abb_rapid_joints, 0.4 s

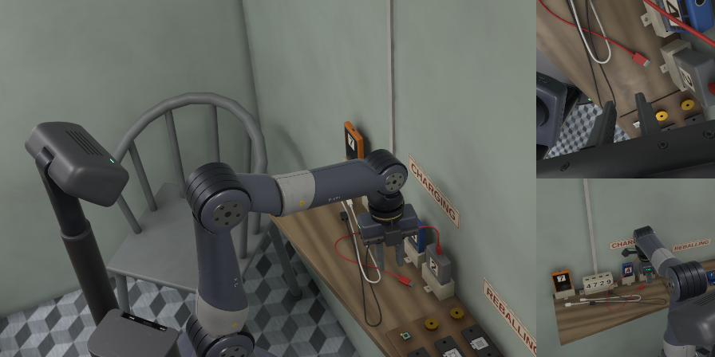R joints 40 13 88 -7 80 -75, 327 -256 104, -10 -7 -99, 60 -80 0, 28. Torso joints 364. Base. Camera -796 -705 1475, 62 39 -68, 44 -89 -11
MoveAbsJ [39.6,12.9,88.4,-7.0,80.5,-75.2], vmax, fine, tool0;
g_MoveTo 27.8;
Set_torso [364.3];
Set_base [0.0,0.0,0.0];

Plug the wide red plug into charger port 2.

MoveAbsJ [29.3,15.0,92.7,-23.7,74.8,-80.9], vmax, fine, tool0;
Set_base [-0.1,-0.1,0.0];
